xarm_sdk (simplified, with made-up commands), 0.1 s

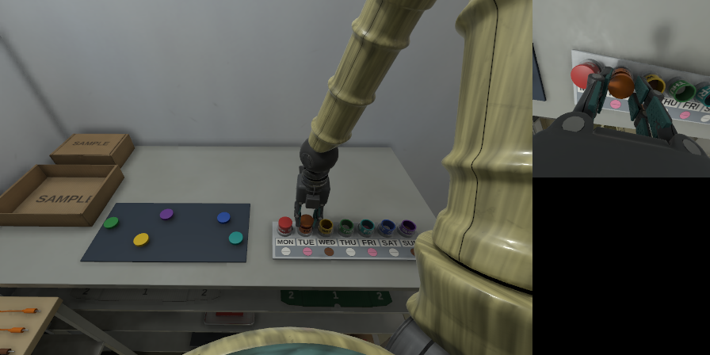R 481 -327 76, 0 0 -100, -51 -86 0, 38. Base. Head -24 42. Camera 126 -35 638, 67 -31 -67, -41 -91 0
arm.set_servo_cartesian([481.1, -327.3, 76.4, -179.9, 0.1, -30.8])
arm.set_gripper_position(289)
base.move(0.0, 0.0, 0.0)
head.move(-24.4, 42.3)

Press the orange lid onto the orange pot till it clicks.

arm.set_servo_cartesian([481.6, -326.6, 70.8, -179.9, 0.0, -30.8])
arm.set_gripper_position(218)
base.move(0.1, 0.0, 0.0)
head.move(-24.2, 42.3)
